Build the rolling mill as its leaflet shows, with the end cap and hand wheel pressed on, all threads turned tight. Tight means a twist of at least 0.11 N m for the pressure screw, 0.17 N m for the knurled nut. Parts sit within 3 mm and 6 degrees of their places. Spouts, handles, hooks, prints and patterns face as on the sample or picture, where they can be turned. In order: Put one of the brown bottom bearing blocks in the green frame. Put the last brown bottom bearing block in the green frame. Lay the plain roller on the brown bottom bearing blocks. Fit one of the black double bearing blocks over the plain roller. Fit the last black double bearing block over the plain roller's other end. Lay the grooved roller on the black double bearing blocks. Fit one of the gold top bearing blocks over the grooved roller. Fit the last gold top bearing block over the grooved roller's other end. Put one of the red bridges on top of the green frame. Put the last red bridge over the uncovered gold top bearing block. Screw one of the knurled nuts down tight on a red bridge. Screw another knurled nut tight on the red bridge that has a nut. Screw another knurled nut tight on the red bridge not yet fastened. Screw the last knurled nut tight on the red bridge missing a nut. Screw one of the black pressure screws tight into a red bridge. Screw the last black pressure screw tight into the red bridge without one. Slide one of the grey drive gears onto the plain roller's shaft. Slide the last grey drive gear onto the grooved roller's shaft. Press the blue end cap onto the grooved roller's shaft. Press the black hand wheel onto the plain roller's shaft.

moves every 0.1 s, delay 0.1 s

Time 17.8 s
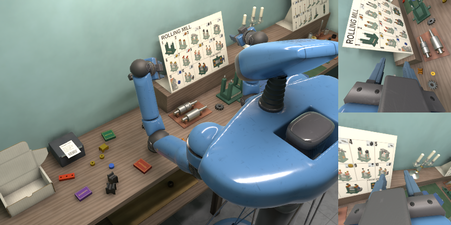C542 R582716642475537589582459540050e599773578 L488730581533557576518575436049e488767503

R500509500e500510503 L500509499e499510502
R501505500 L500505499
hold
R500501499
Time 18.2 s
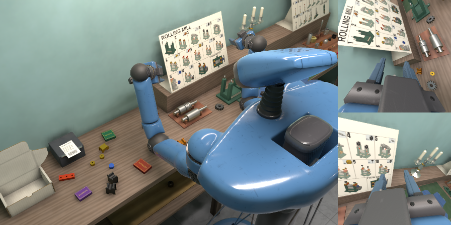C542 R582720642475537589582459540050e598777579 L487734581533557575518575436049e487772504

hold
L500500500
hold
L500502500
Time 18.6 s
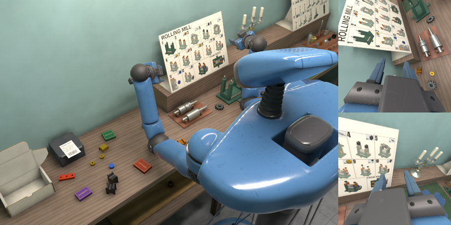C542 R582720642475537589582459540050e598778578 L487734581533557576518575436049e487772504

L499506501498500498500
L498513502495501496500
L497523502492501494500
R500500500 L495532503489501491500
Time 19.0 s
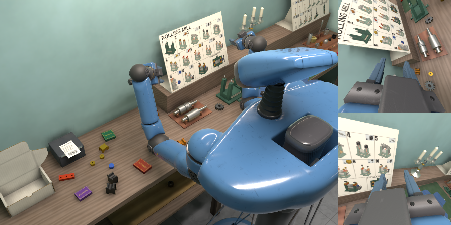C542 R582720642475537589582459540050e598778578 L487737581535558573520572433049e487772504

L494537504487501490500
L494540505486501490500
L494541505485500490500
L493542505485500490500
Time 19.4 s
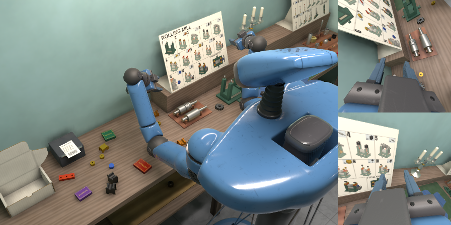C542 R582720642475537589582459540050e598778578 L485753583545565561528554421049e487774502

L493542505484500491500
L494541504484500492500
L494540504484500492500
L494538504484500493500
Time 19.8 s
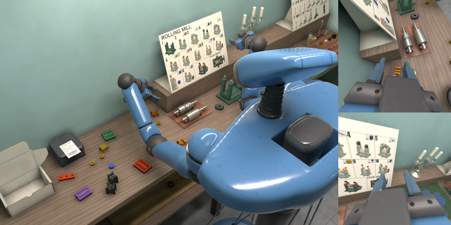C542 R582720642475537589582459540050e598778578 L482772585556571544534529410049e486773502

L494533503485500494500
L496527502488499496500
L497518502492499498500
L498510501495500499500
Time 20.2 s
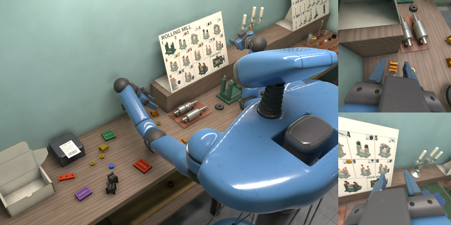C542 R582720642475537589582459540050e598778578 L479787587563573528536504407049e484766505

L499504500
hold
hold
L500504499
